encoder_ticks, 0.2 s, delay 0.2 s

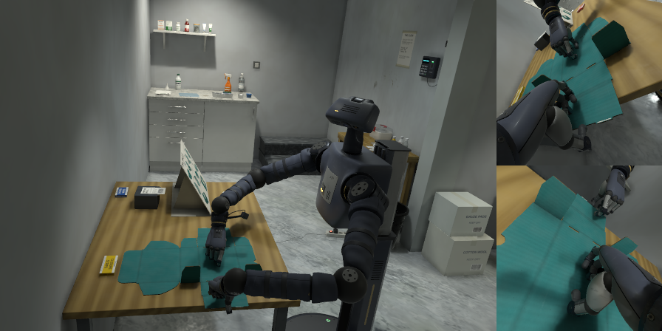R joints 58 22 -74 82 79 -55 -31, 526 26 -1, 1 1 -100, 14 99 1, 27, tips 16 17 106, 16 76 107, 6 43 75, -10 40 66, -21 39 60. L joints 45 56 -55 81 108 -63 -71, 526 276 12, 3 -11 -99, -21 97 -12, 29, tips 16 -16 107, 16 -76 107, 6 -43 75, -10 -40 66, -21 -39 60. Torso joints 649. Base. Camera 654 1284 861, -16 -93 -34, -99 14 8
2712,2296,1202,2981,2945,1425,1691,27,16,17,106,16,76,107,6,43,75,-10,40,66,-21,39,60,2563,2680,1427,2973,3282,1326,1240,29,16,-16,107,16,-76,107,6,-43,75,-10,-40,66,-21,-39,60,649,0,0,2048

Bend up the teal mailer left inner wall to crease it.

2700,2288,1200,2956,2954,1434,1666,28,16,17,106,16,76,108,6,43,75,-11,40,67,-21,39,60,2591,2682,1421,2998,3278,1316,1282,27,17,-18,106,16,-76,107,6,-43,75,-10,-40,66,-21,-39,60,649,0,0,2048
